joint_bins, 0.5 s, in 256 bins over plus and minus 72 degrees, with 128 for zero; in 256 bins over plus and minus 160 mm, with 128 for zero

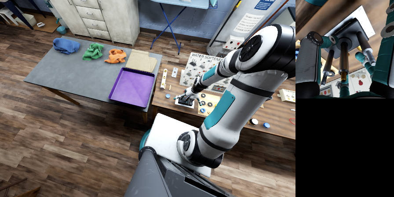R joints -4 31 131 -1 19 -2, 443 26 881, 0 -1 -100, 99 12 0, 52, tips 0 -34 146, 107 -34 135, 20 27 146, -20 27 146, -107 -34 134. Torso joints 752. Base. Camera -3 209 1674, 37 15 -92, 38 -93 0

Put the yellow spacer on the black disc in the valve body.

139 98 140 129 130 135 84 128 128 128 130 127 126 128 128 128 128 128 128 126 127 126 128 128 128 128
